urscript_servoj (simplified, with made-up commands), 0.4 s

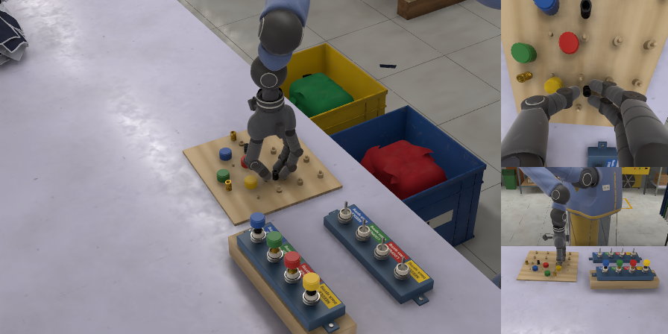R joints 6 116 -25 114 -63 17 -29, 478 -722 935, 0 1 -100, -77 64 1, 13, tips 0 -18 177, 15 17 178, -15 17 178. Torso joints 625. Base. Camera 1848 -162 2124, -71 -32 -62, -38 92 -4
servoj([0.1010, 2.0312, -0.4295, 1.9933, -1.0929, 0.2972, -0.5034])
rq_move(234)
set_thumb([0.000, -0.018, 0.177])
set_index([0.015, 0.017, 0.178])
set_middle([-0.015, 0.017, 0.178])
set_torso([0.625])
set_base([0.000, 0.000, 0.0000])

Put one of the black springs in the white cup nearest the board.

rq_move(255)
set_thumb([0.000, -0.010, 0.177])
set_index([0.015, 0.009, 0.178])
set_middle([-0.015, 0.009, 0.178])
set_base([0.000, 0.000, -0.0001])
